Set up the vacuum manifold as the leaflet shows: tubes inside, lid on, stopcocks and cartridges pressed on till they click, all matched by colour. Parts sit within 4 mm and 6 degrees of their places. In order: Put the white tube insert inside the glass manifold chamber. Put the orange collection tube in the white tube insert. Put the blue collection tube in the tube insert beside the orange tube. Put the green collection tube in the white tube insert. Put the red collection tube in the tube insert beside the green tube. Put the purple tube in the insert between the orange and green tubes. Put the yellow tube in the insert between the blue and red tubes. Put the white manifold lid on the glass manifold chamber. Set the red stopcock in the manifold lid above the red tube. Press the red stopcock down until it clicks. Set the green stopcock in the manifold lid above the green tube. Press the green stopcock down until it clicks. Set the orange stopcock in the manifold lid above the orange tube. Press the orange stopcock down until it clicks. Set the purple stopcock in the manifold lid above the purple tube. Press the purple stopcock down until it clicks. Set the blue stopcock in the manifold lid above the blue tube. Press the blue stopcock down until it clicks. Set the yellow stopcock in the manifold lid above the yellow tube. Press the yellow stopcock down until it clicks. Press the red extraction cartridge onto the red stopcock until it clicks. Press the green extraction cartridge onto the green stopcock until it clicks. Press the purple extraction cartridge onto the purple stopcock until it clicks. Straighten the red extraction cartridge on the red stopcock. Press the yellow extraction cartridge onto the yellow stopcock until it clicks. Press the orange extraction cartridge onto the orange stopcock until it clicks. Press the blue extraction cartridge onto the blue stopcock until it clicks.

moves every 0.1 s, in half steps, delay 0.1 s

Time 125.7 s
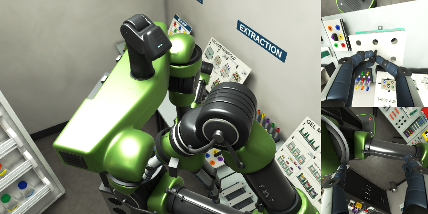C545 R493625323500600500595500468126t500425646i512574647m488574647e545644295 L534775541503598481477519595001t500510643i512490645m488493645e507750461

hold
hold
L497522499t500477487m500518490
L497548499
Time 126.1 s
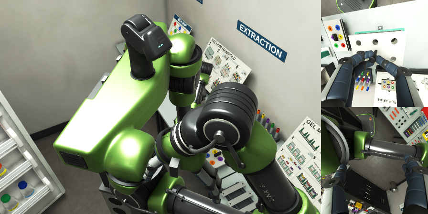C545 R493625323500600500595500468126t500425646i512574647m488574647e545644295 L534776541503598482477519595001t500510643i512490645m488493645e507750460

L497572499
L497580499502500499500
L497584499
L497582499
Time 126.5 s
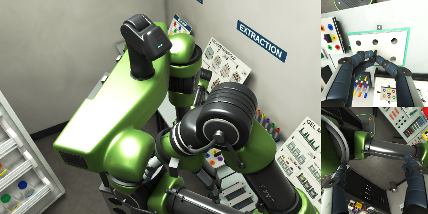C545 R493625323500600500595500468126t500425646i512574647m488574647e545644295 L534790541503598482477518595001t500510643i512490645m488493645e505751456

L497568499502500499500
L497554499
L497538499
L497528499
